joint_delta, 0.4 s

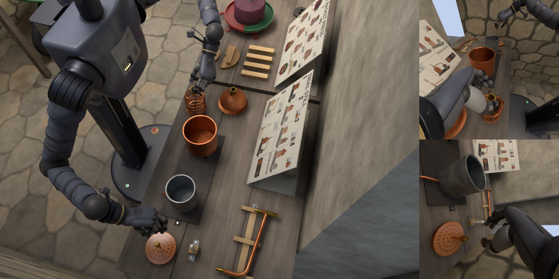R joints -25 26 43 122 63 -70 -71, 374 -470 168, 39 -34 -86, 72 69 5, 31, tips 15 24 124, 23 70 125, 6 70 125, -10 41 66, -22 39 59. L joints 37 71 -67 130 100 -43 -6, 280 126 182, -48 -33 -81, -56 83 0, 41, tips 15 -19 124, 24 -74 125, 6 -75 125, -10 -40 66, -21 -40 59. Torso joints 754. Base. Camera 680 -607 1217, -21 43 -88, 94 34 -6

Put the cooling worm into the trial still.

R510456471462399560486499t500500500i500499501m500500500r500500500l500500500 L500500500500500500500501t500500500i500501500m500500500r500500500l500500500 B500500500
